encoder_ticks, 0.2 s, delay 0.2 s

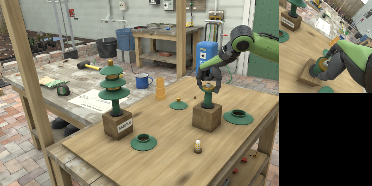R joints -4 23 119 -85 40, 441 -304 182, 0 0 -100, 84 -54 0, 34, tips 15 12 124, 15 78 125, 6 44 68, -10 40 60. Torso joints 834. Base. Camera 447 568 546, 27 -87 -40, -96 -27 -7
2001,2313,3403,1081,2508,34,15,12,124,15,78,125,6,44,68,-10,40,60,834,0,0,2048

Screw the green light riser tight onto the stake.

2000,2314,3403,1081,2509,40,8,8,124,22,83,125,6,44,73,-10,40,65,834,0,0,2048
